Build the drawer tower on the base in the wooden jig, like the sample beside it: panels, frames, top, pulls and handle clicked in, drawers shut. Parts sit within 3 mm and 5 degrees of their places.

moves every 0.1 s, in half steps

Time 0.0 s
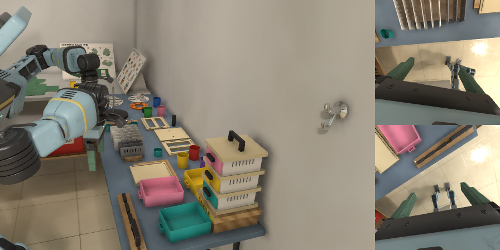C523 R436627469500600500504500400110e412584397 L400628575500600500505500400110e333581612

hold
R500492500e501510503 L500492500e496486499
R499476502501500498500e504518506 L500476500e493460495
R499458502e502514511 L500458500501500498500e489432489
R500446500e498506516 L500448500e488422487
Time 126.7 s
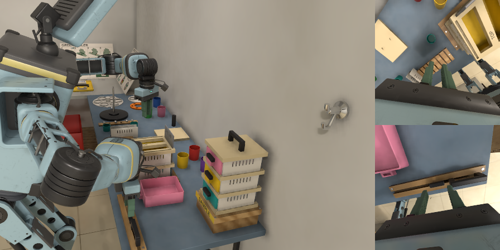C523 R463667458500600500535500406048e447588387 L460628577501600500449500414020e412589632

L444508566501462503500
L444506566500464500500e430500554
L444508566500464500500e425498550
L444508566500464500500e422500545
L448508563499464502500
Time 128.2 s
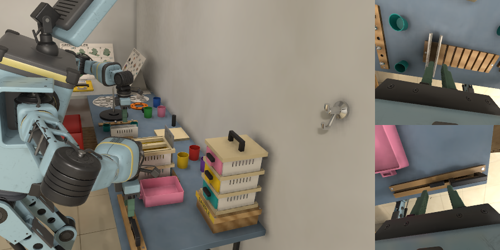C523 R463666458500600500535500406048e447588387 L429655614500600500532500405020e365596655

L499544502500492500500
L500522500
R500500500 L500508500500498500500
L500502500
hold
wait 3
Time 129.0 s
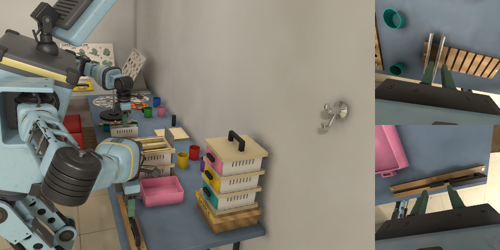C523 R463667458500600500535500406048e447588387 L429660614500600500535500406020e364598654

L500518500
L503538499
L503546499
L500540500
L499526502
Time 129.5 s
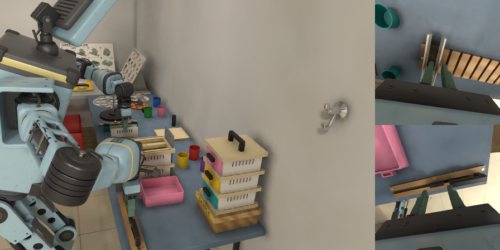C523 R463667458500600500535500406048e447588387 L430668614500600500535500406020e365601653

L500510500
hold
hold
L500500500500500500480
hold
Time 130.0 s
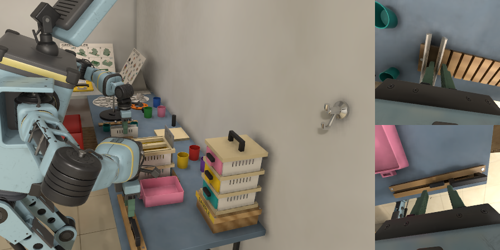C523 R463667458500600500535500406048e447588387 L430670614500600500535500406010e365602653

hold
hold
hold
hold
L500484500
L500466500
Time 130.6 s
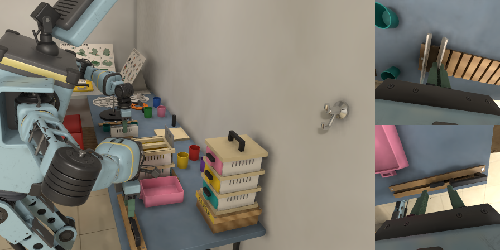C523 R463667458500600500535500406048e447588387 L430667614500600500535500406004e365601653

L500438500
L501414498
L504402491e511462504
L511402478
L520412459
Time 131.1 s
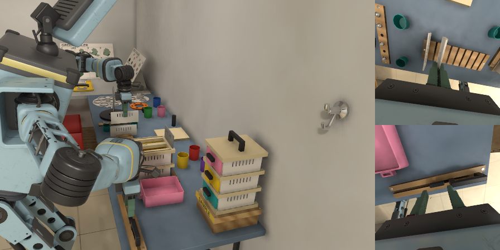C523 R463667458500600500535500406048e447588387 L431644610500600500535500406004e367593655

L528426440
L536450424
L542468413
L544484408e599496461
L543492405
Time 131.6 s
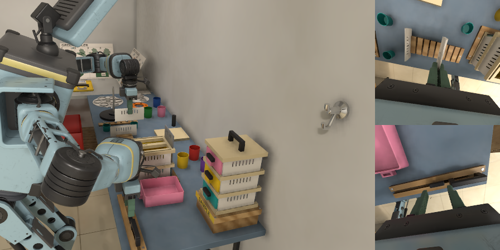C523 R463667458500600500535500406048e447588387 L441633588500600501535501406004e390591647

L543496405
L545494406
L544494408
L542496407
L543496405
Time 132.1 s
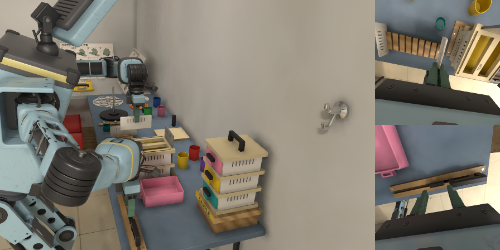C523 R463667458500600500535500406048e447588387 L453632563500600501535501406004e414592630

L543494405e567488421
L545494406
L544494408
L542496407
L542494407
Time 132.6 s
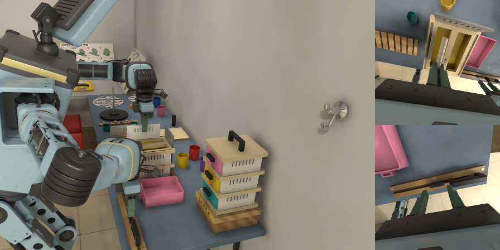C523 R463667458500600500535500406048e447588387 L465631537500600501535501406004e430589607

L542494409
L539494416
L528498438
L518498464
L511498483
